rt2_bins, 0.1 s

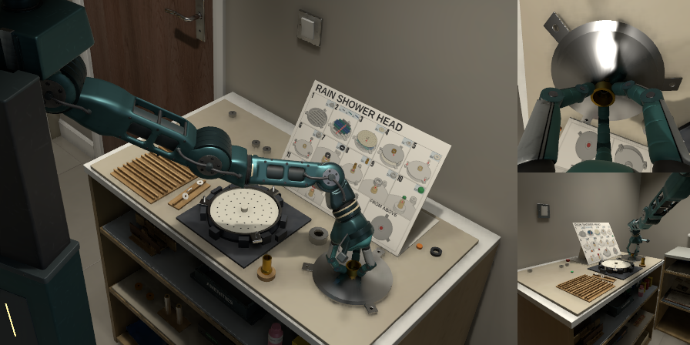R 299 -591 50, 8 -12 -99, 45 89 -7, 30, tips 0 -24 152, 19 11 152, -21 12 152. Base. Camera -820 -784 1171, 74 29 -61, 39 -92 3

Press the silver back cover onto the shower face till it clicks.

0 129 132 141 128 128 128 229 128 128 128 128 128 128 128 128 128 128 128 128
